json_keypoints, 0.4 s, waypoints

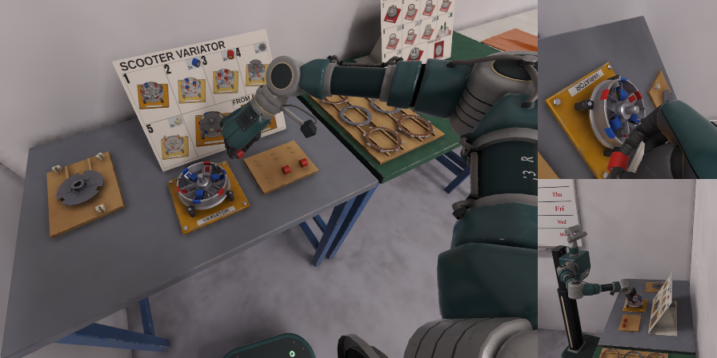R 552 -55 117, 37 12 -92, -41 91 -4, 5, tips 15 32 124, 17 60 125, 7 44 64, -9 41 57, -21 41 52. Base. Camera 126 -22 555, 59 -15 -80, -25 -97 0
{"arm": {"points": [508.4, -70.0, 227.9, 557.4, -66.8, 117.7, 547.2, -44.1, 116.6], "thumb": [15.4, 32.4, 123.9], "index": [16.6, 60.5, 125.0], "middle": [6.7, 44.2, 63.7], "ring": [-9.4, 40.9, 57.3], "little": [-21.4, 40.6, 51.7]}, "base": [0.0, 0.0, 0.000]}

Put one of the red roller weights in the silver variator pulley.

{"arm": {"points": [503.4, -6.8, 243.5, 524.8, -8.2, 125.0, 512.9, 7.9, 124.4], "thumb": [16.4, 42.7, 120.8], "index": [17.6, 50.4, 121.9], "middle": [6.6, 45.2, 63.1], "ring": [-10.4, 42.9, 55.8], "little": [-21.3, 41.2, 51.0]}, "base": [0.0, 0.1, 0.000]}
